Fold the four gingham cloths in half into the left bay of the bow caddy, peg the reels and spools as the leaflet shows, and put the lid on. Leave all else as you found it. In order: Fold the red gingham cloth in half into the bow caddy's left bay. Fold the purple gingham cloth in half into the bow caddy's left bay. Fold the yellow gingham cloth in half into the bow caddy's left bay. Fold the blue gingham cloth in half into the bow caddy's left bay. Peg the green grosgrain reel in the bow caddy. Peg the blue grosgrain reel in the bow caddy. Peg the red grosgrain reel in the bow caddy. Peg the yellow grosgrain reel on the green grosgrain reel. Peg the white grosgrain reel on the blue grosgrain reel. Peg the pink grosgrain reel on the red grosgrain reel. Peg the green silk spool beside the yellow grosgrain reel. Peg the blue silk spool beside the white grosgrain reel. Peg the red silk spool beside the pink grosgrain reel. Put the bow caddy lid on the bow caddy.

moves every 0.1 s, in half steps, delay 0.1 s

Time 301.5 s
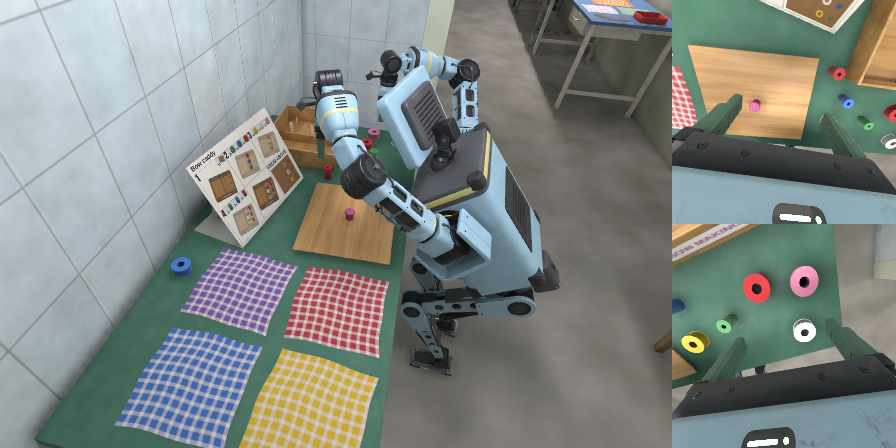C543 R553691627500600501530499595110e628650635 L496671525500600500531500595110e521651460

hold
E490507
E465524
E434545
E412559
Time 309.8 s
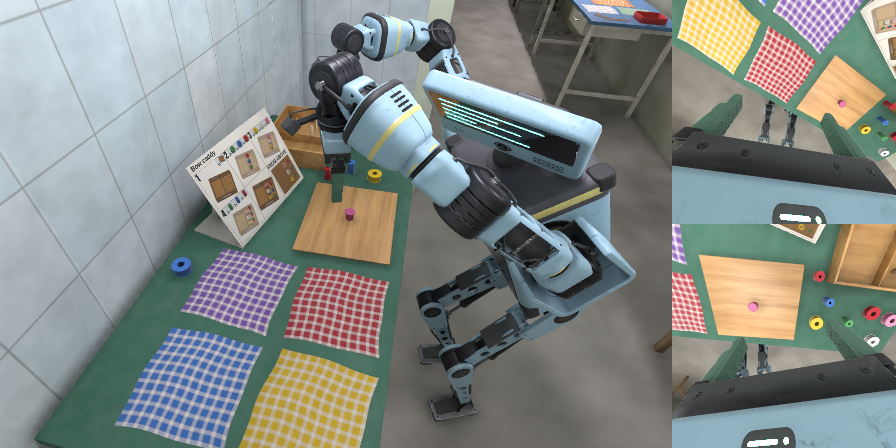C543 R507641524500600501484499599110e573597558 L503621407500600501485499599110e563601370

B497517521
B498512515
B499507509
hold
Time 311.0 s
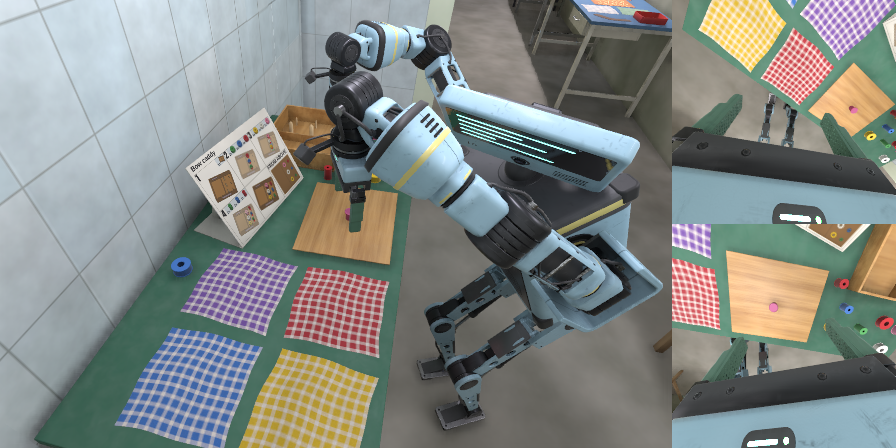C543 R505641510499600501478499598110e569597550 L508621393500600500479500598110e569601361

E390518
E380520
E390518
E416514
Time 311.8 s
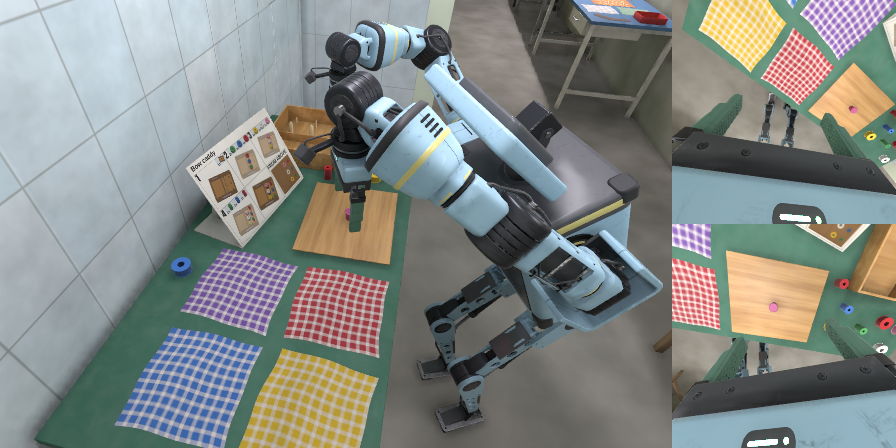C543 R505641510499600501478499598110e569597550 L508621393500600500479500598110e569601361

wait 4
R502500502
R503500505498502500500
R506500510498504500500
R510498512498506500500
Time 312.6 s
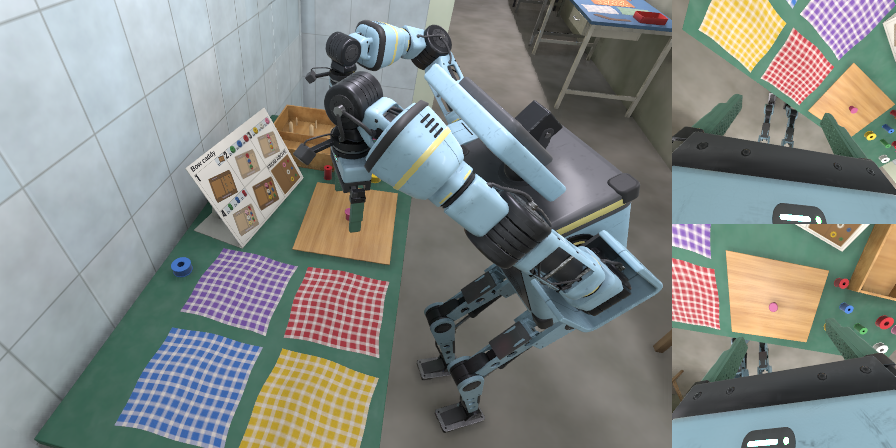C543 R505641511500600500479500598110e570598551 L508621393500600501479499598110e569601361

R513498517496508499500e516502512
R516498520495508497500e519504517
R519500523495508497500e522508521
R523500524493510496500e525510524
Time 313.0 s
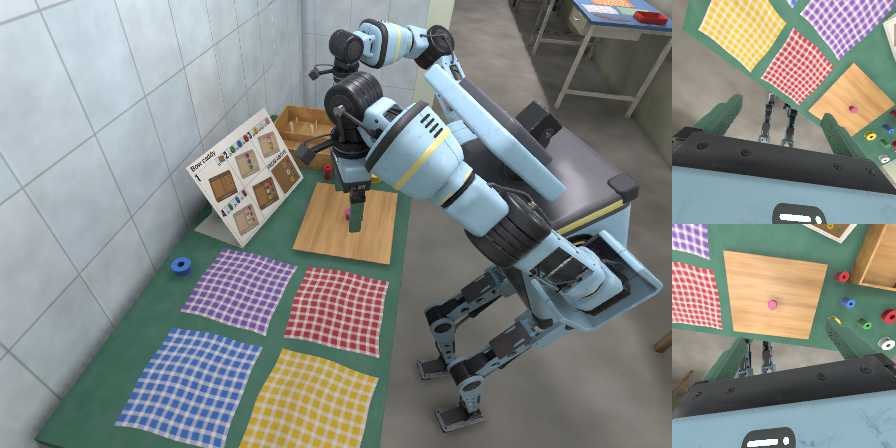C543 R508641514501600497484503599110e574599554 L508621393500600500479499598110e569601361

R525502526491512496500e527514527
R527502527491514496500e529516527
R529506525489514495500e530520529
R532506523487512495500e532524532
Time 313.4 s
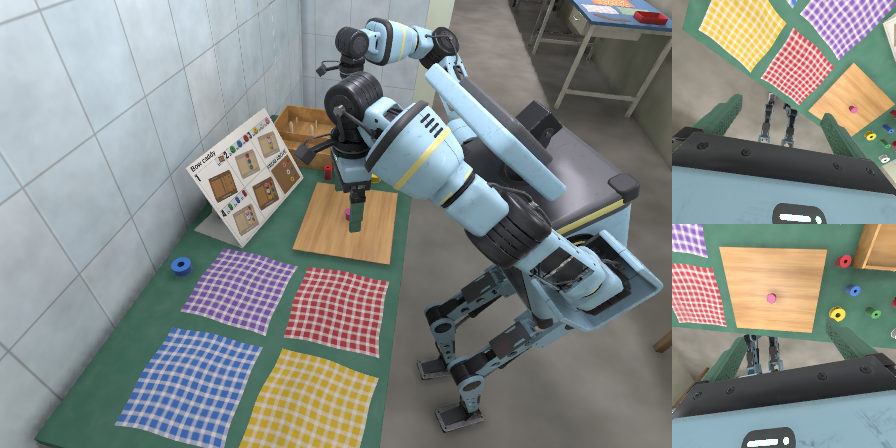C543 R514641520503599489494511599110e580603561 L508621393500600501479499598110e569601361

R534510522485512493500e532528532
R536512520484512490500e530534531
R538514515484512490500e527538533
R537518510482510490500e527542533
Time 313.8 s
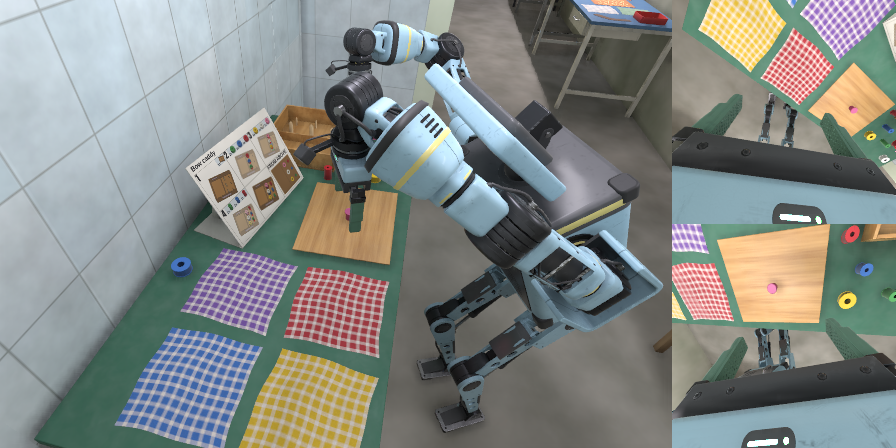C543 R522644525507597477504523597110e587610568 L508621393500600501479499598110e569601361

R538520506480508489500e524546530
R537524500480506487500
R534524495478506487500
R529528490479504485500
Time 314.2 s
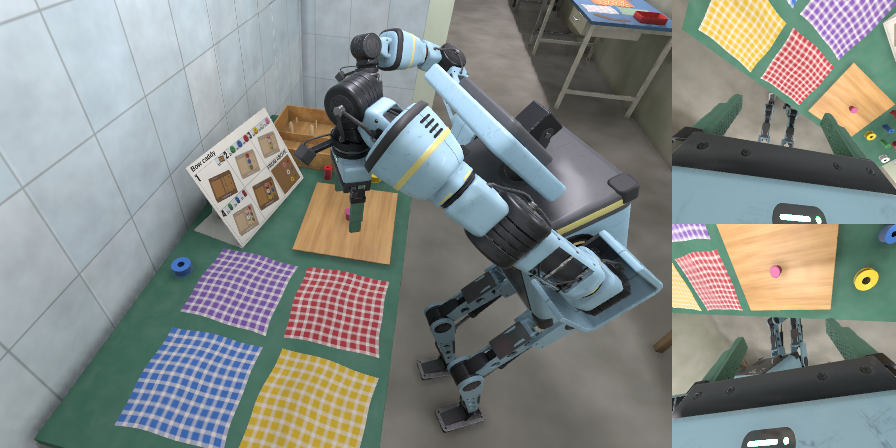C543 R530649525513592462512536592110e591622575 L508621393500600501479499598110e569602361

R524534485479500485500e496564520
R517540477479498485500e486576517
R509546469479496483500e471586512
R496550462483494484500e454584502
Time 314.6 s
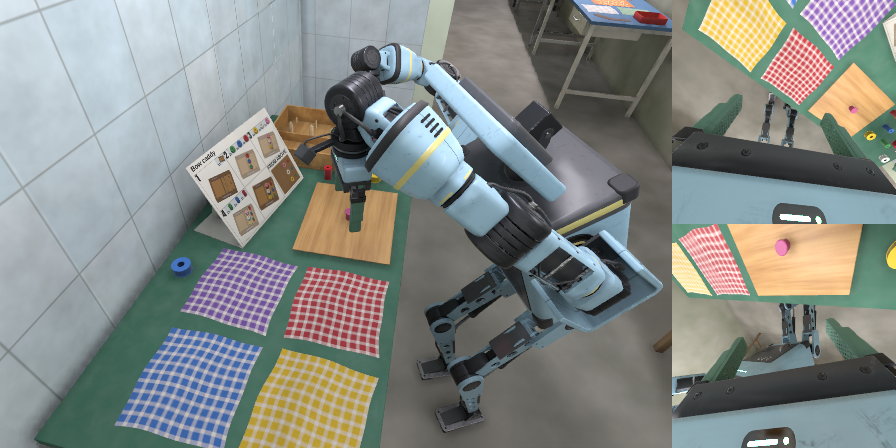C543 R534657521522582448517550585110e588639578 L508621393500600501479499598110e569601361

R486552454485492484500e446586494
R479552446489492487500e436582484 Le500498500
R471548438492490492500e427574471
R464542432495488495500e420562462
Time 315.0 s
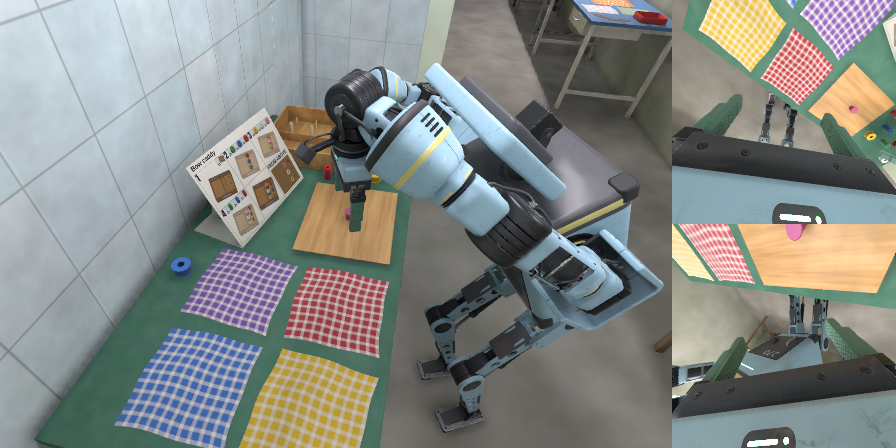C543 R531668510534574441518556581110e574656575 L508621393500600500479500598110e569601361

R461538428498488498500e422550456
R458530423502488502500e420540447
R455522418502490502500e417530438
R454516414503490503500e421520433
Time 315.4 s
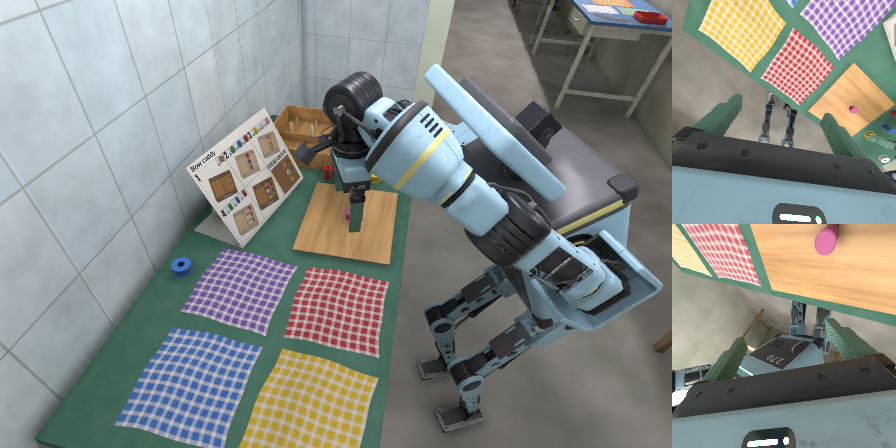C543 R522675493541573445511556582110e556666563 L508621393500600500479500598110e569601361

R453514408505492503500e422508427
R457508400507496504500e427496424
R462504397512498503500e432482421
R465502398516498503500e436468418
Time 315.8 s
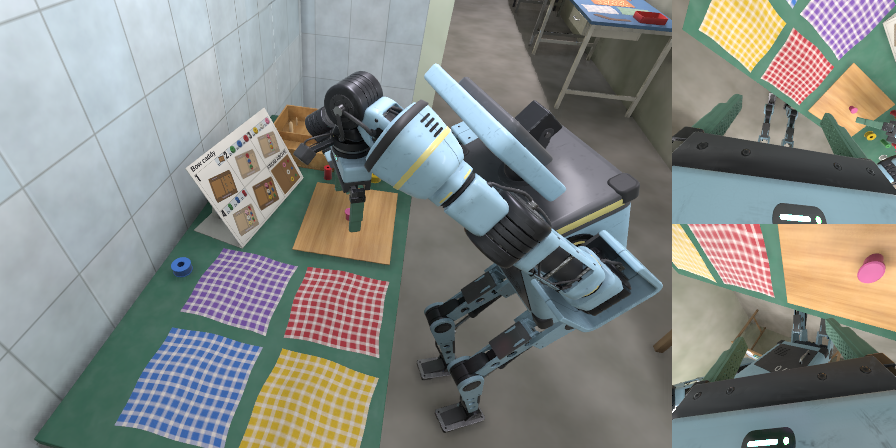C543 R512678472542576451505552585110e539665546 L508621393500600500479500598110e569601361

R470500405518502504500e444460420
R472500414520504504500e453452424
R476500425521506507500e463450428
R478498434523506509500e472448432
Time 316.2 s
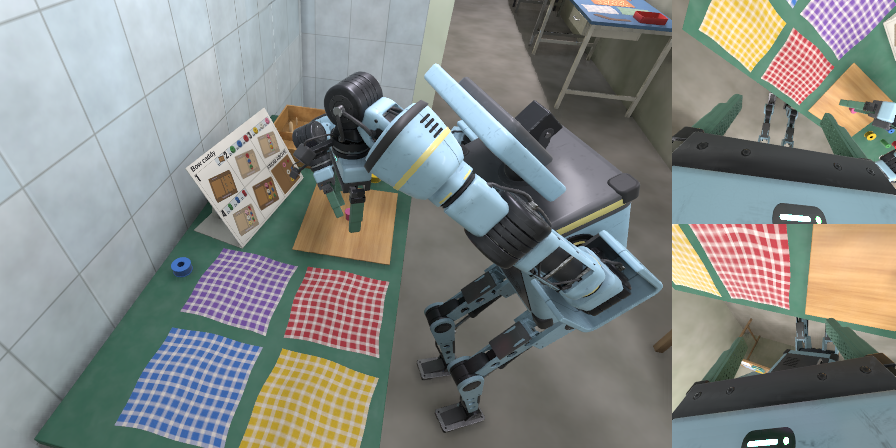C543 R506678452540584463505539592110e529655528 L508621393500600500479500598110e569601361

R479496440522508511500e478442436
R477496448522510513500e483442439
R475494455521510515500e490446444
R476492462521510517500e494444445
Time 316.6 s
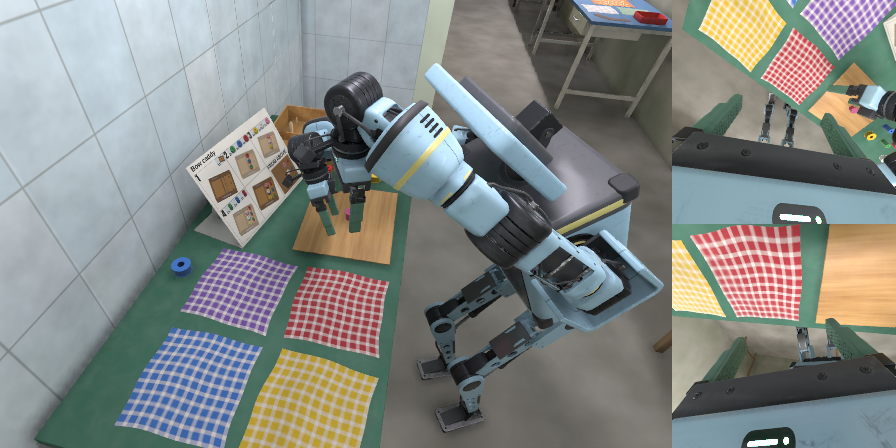C543 R501677440530592476508523597110e525643514 L508621393500600500479500598110e569601361

R476490468519510517500e499446451 Le500498500
R477488474517508516500e503452458
R476488478517508516500e507458461
R477486483515510518500e506462464
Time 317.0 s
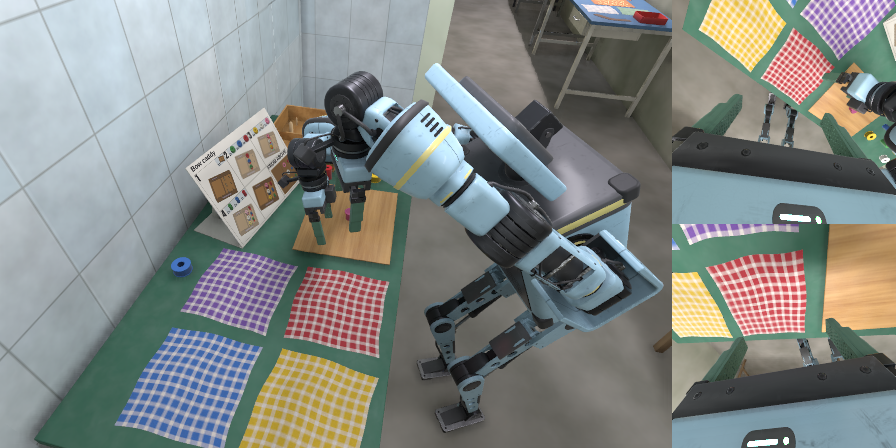C543 R495675433517598488513510599110e526632504 L508621393500600500479500598110e569601361

R480486487513510515500e509464471
R482484490511506515500e510464474
R483488492510506512500e508474475
R487488495506506510500e506480483
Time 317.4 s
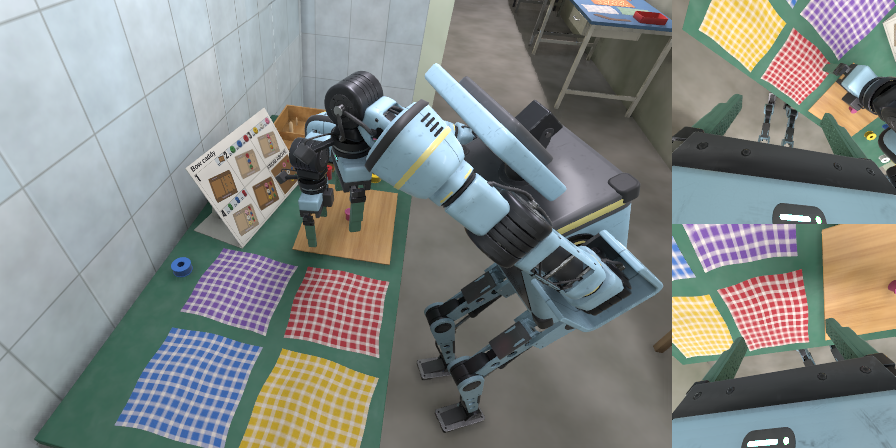C543 R491671430505600497518502598110e527625498 L508621393500600501479500598110e569601361

R489490495505504507500e505486487
R492494498503502507500e504488493
R496498499
hold
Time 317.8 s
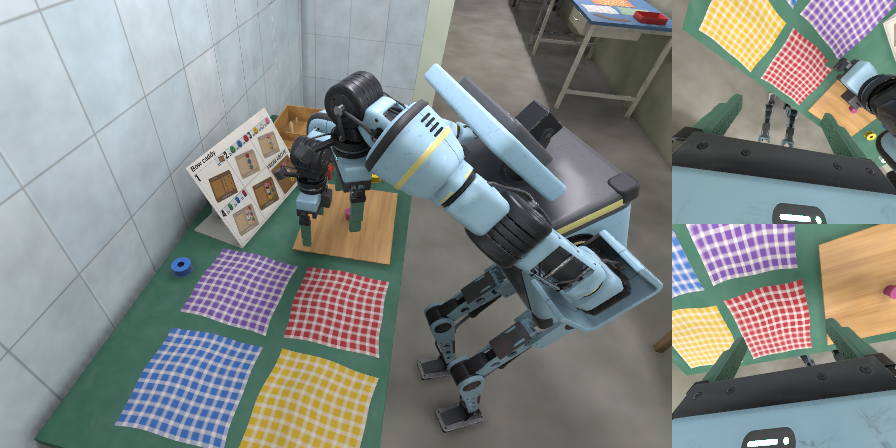C543 R489670429500600500521500598110e528623496 L508621393500600500479500598110e569601361

hold
R500500498502500500496 L502502500500500500496
R501504496 L511512505500504500500
R499510494500500500493 L521524509500506500493
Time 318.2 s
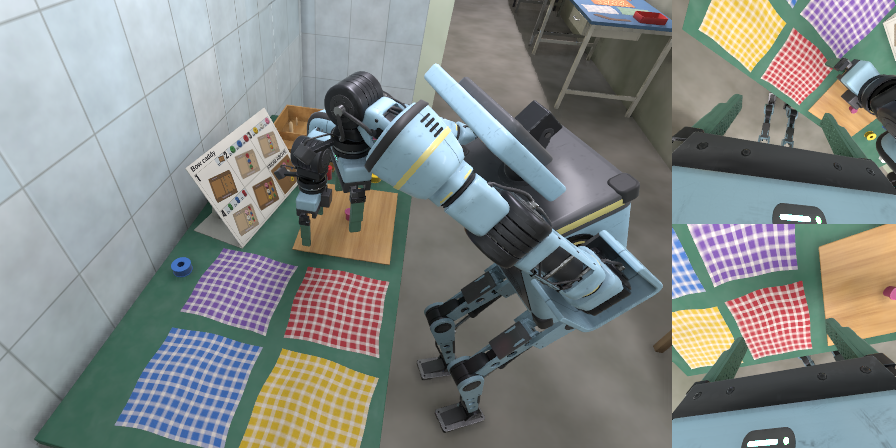C543 R489670429500600500521500598106e528623495 L508621393500600500479500598106e569601359

R498516491 L532538513500510500500
R497520487500500500491 L543548520500514500491
R495522485 L551554522500516500500
R496522483500500500492 L552558522500516500492
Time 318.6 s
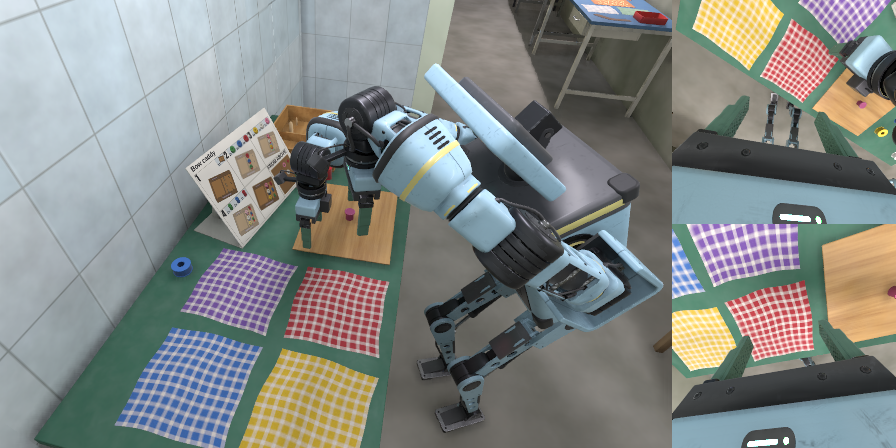C543 R488673427500600500521500598091e528625493 L516630396500600500488500599090e571604348

R495524485 L552560522500516500500
R497526485500500500492 L551564522500516500492e506516464
R497526485 L543570520500516498500e502518472
R497528485500500500494 L533574518500514498495e497526475
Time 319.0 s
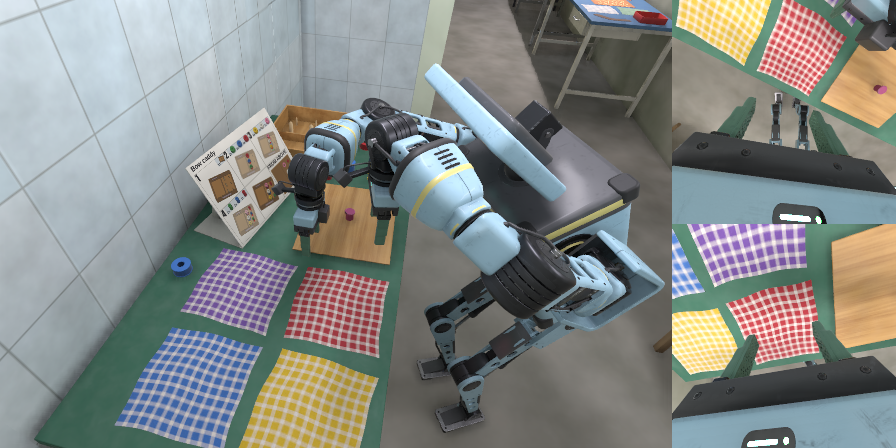C543 R488679423500600500521500598075e527628489 L527644401499600500500500600074e572608340

R497534485 L518582512500512500500e490532481
R497534487500500500495 L506584508500510500494e487536485
R497534487 L501584504500508500500e484538490
R497536487500500500494 L499584504500508500495e486536491
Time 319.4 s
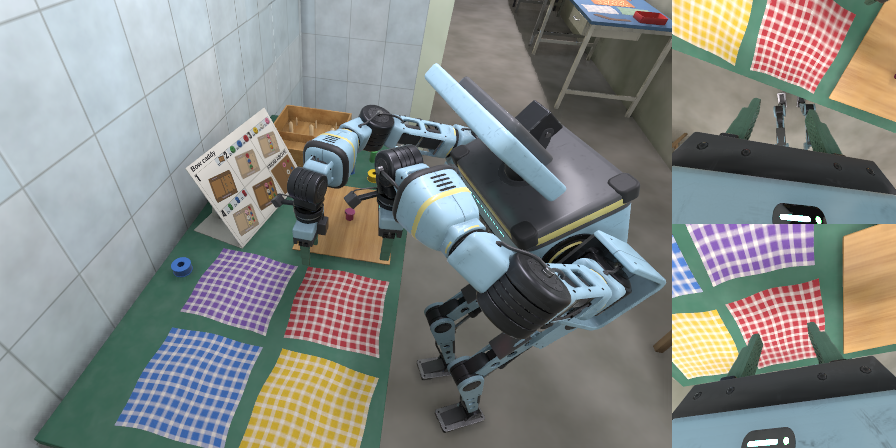C543 R487686420500600500521500598064e526632486 L531662403500600499509501600063e569616336

R499534487 L499584504502508500500
R498534489500500500495 L499584504500508498494
R498536489 L499586504500508498500
R498536491500502500494 L499586506500508500495e486538499
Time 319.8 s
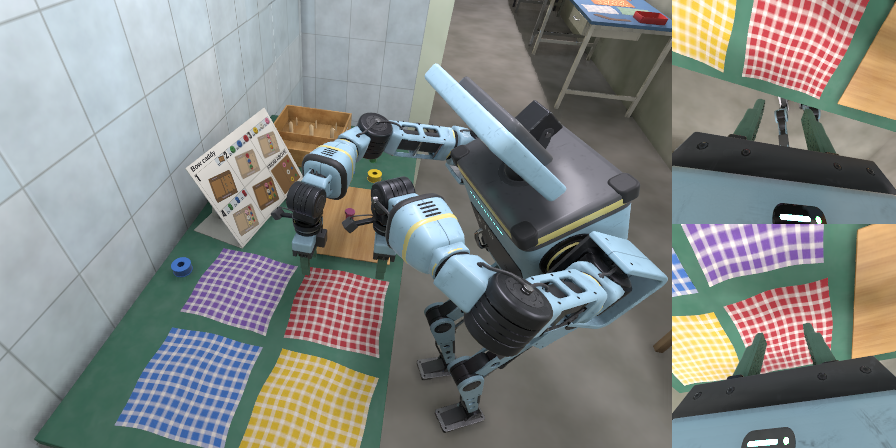C543 R486693418500600500521500598053e526636484 L531681404501600500515500599052e566625335

R500536492 L499584506500506502500e487534501
R500536492 L499582504500506500500e487536503
R500544492 L500578502500506500500
R498552491e500524490 L500574502
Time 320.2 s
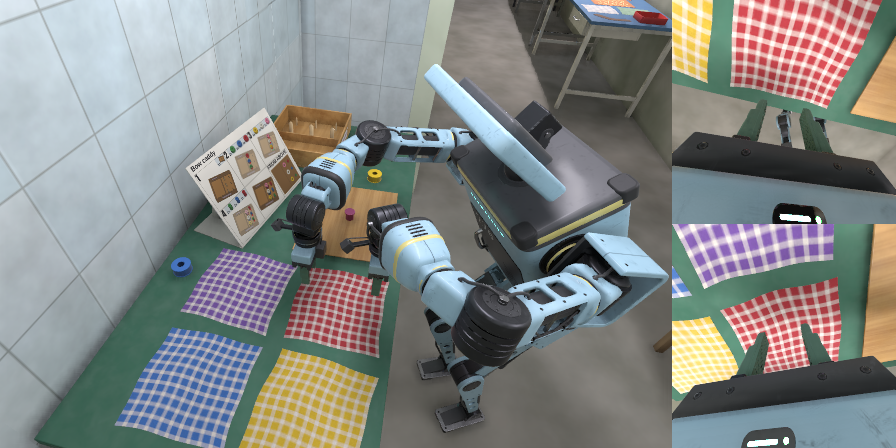C543 R486702416500600501521499598047e525641482 L531700405501600500520500598047e563633336

R499558496e500522492 L500568502
R500560498 L500564502502500500497
R500560500 L500560500
R500554500 L500552500
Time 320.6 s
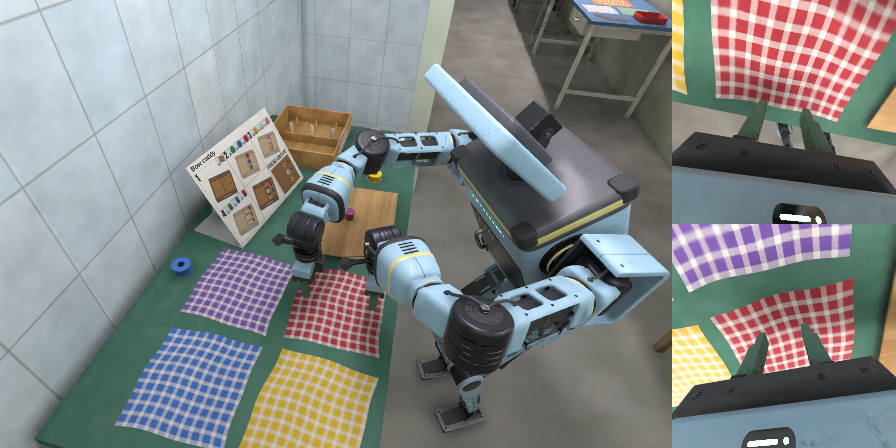C543 R486715415500600501521499598047e525648480 L531715405500600500521500598044e561641336

R500544500 L500542500
R500530500 L500532500
R500516500 L500518500
hold
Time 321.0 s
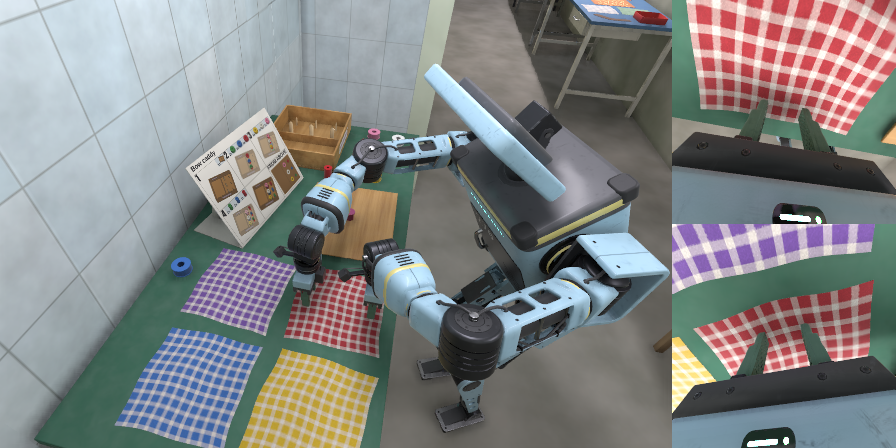C543 R486723415500600500521499598047e525652479 L531723405500600500521500598044e560645337

hold
hold
R500504500 L500502498
R500508498 L500506500
R500510498 L500510500
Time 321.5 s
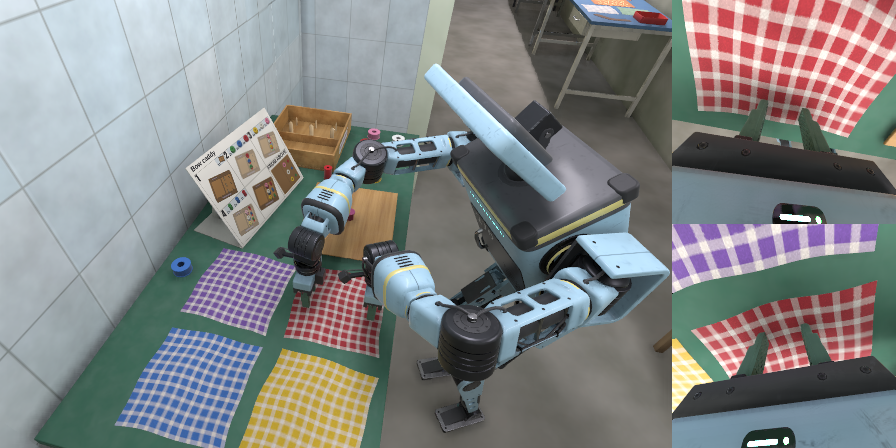C543 R486724415500600500521500598047e525652479 L531724405500600500521500598044e560646337

R498508498 L500510500
R498508498 L500510500
R500508498 L500510500
R500510498 L500508500
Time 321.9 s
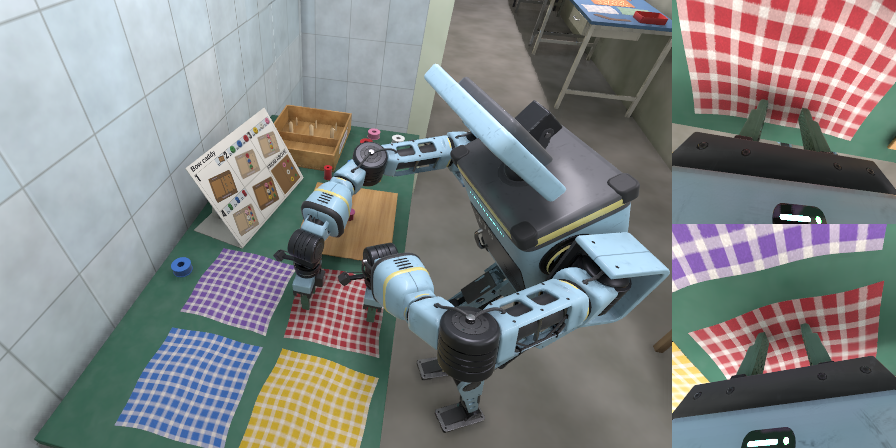C543 R486726414500600500521500598047e526654478 L531726405500600500521500598044e560647337

R500510498500500500497 L500508500
R500512498
hold
hold
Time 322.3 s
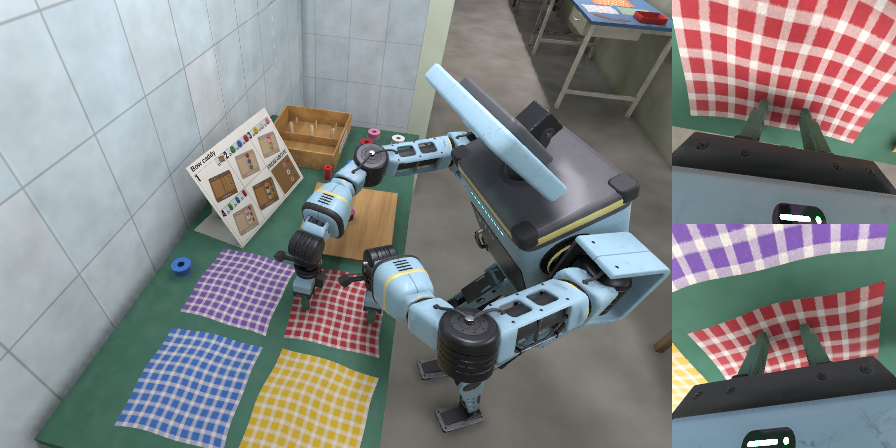C543 R486726414500600501522499598044e526654478 L531727405500600500521500598044e560648337

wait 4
L496502499
hold
hold
R500508500 L496504499
R500506500500498500493 L498506500500500500493
R500506498
hold
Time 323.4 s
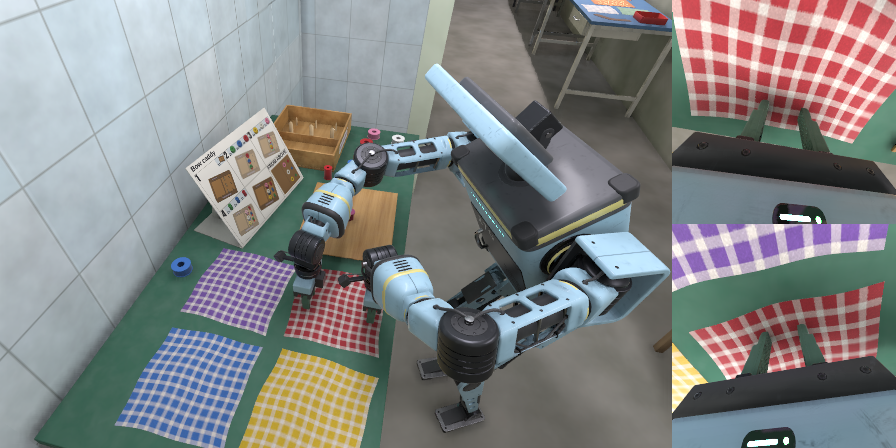C543 R486726414499600501521499598038e526654478 L531727405500600501521499598037e560648337

L498506500
R500506500498500498496 L498506500498500500496
hold
hold
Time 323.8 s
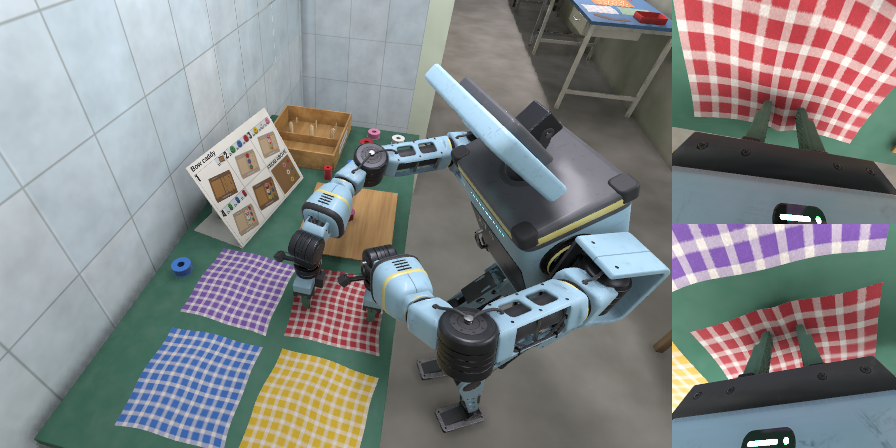C543 R486726414500600500521500598034e526654478 L531727406500600500521500598034e560648338

R500506498500500500494 L498506498500500500494
hold
R500506498 L498506500
R500506498500500500495 L498506500500500500495
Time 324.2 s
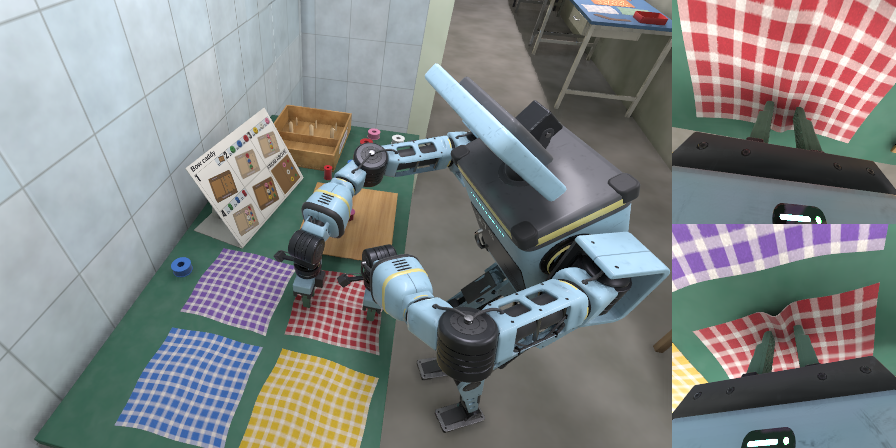C543 R486726414500600501521499598028e526654478 L531727406500600500521500598028e560648338

hold
hold
R500506500498500500494 L500506500500500500494
hold
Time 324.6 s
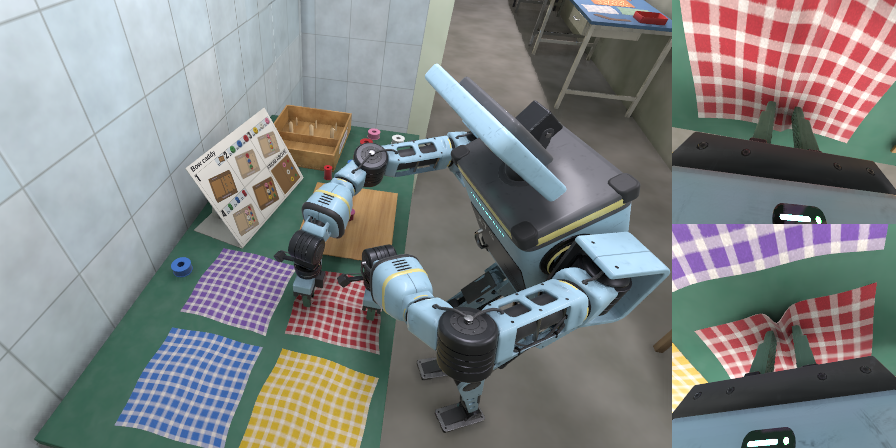C543 R486726414500600500521500598019e526654478 L530727405500600500521500598018e560648338

R500506500 L500506500
R500506500500500498495 L500506500500500500495
hold
hold
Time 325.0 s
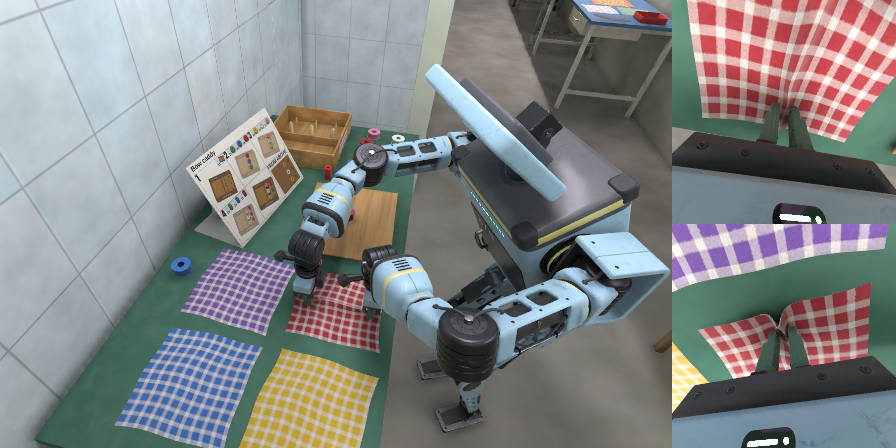C543 R486726414500600501521499598014e526654478 L530727405499600500520500598014e560648338

hold
R500506500500500500495 L502506500500502498495
hold
L502506502
hold
R500506500500498500497 L502506502500500498497
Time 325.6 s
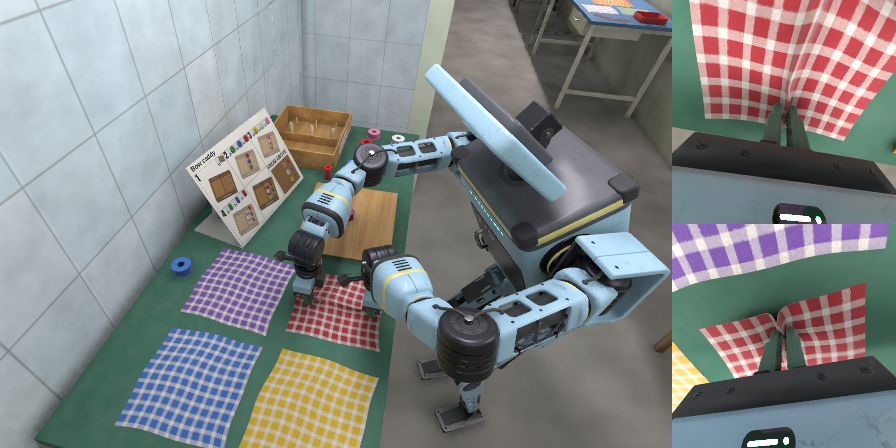C543 R486726414500600500522500598009e526654478 L530727405500600500521500598008e560648338

hold
R502506502500500500505 L502506502500500500505
hold
R500506502500500498495 L502506500500500500495
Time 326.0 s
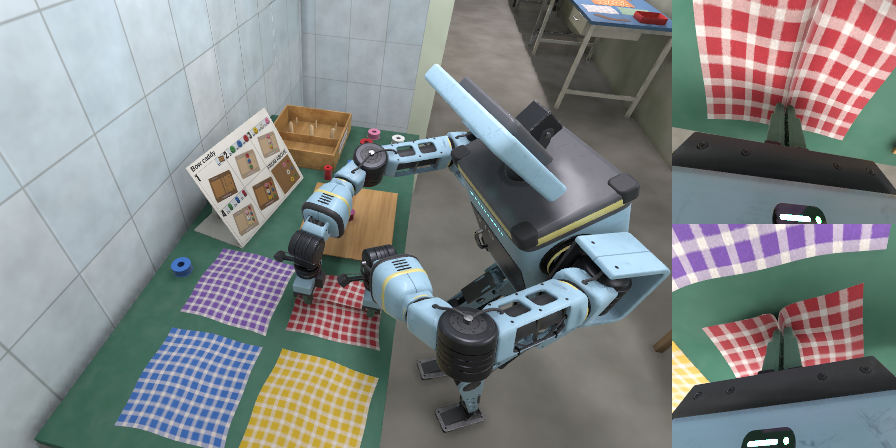C543 R486726414500600500521500598005e525654478 L530727405500600499521501598004e560648338

Le500496502
hold
L500506500500500498500
hold
